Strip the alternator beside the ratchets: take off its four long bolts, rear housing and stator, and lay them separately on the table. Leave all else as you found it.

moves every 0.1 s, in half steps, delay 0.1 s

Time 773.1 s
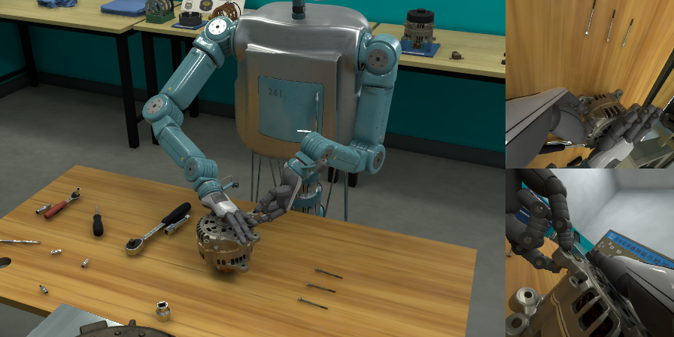C529 R489713545522586455533450420028t555604574i527640601m504653602e435671647 L502698564414502450498400499000t516446616i513419625m506455563e583702638

L496488498
L496486498
Ri500499500 L497484497
Ri500503496 L497482497
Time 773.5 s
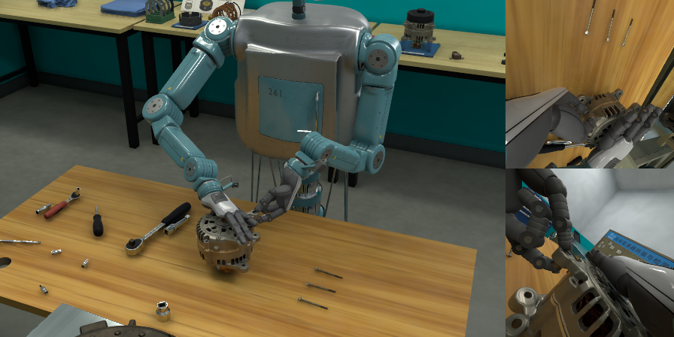C529 R489713545522586455533450420029t555604574i526641600m504653602e435671647 L502698564414502450498400499000t516445615i513418625m506455563e583702638

Lt504481486
L498482499
L498482499t504483487
R501540507
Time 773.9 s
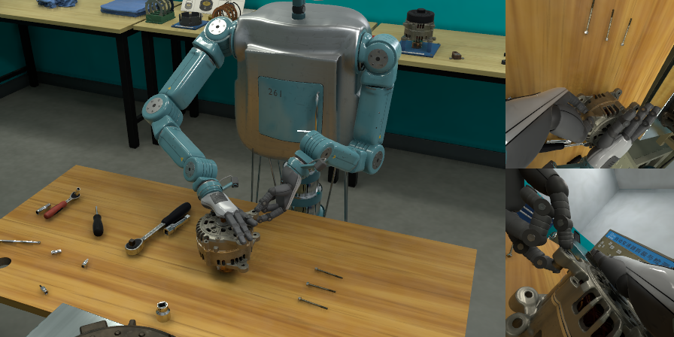C529 R489713545522587455533450420029t555604574i526641601m504653602e435671647 L502697563414502450499400499000t517442614i513415625m506455563e583702638

Ri500499500 Lt504485488
Ri501503496
Ri501503496
L501486498
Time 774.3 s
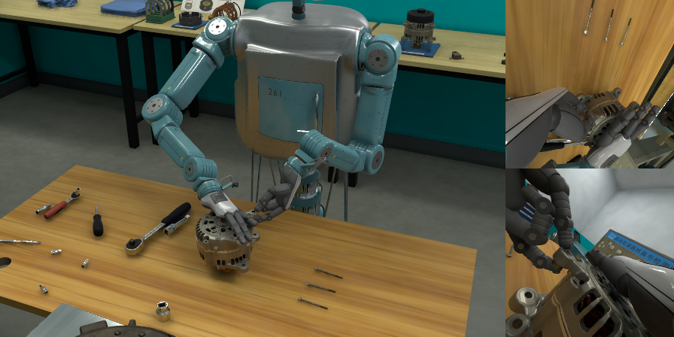C529 R489713545522587455533450420028t555604574i526640602m504653602e435671647 L502696563414502450499400499000t517441613i513414624m506455562e583702638

L501484498
Ri500503496 L501480498
L500478500
L500478500t504486489
hold
